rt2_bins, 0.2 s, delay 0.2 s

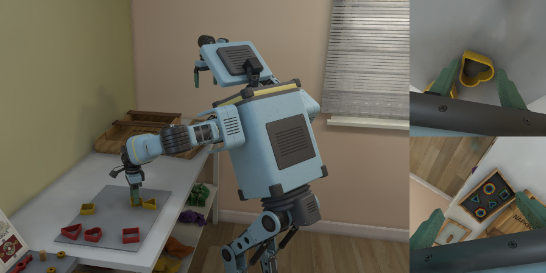R 431 20 411, 0 0 -100, 0 100 0, 110. L 208 578 38, 0 0 -100, 96 -27 0, 57. Base. Camera -1098 1235 841, 74 -58 -35, -62 -79 1

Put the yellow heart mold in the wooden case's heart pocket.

0 128 128 128 128 128 128 0 128 129 128 128 128 128 156 128 128 128
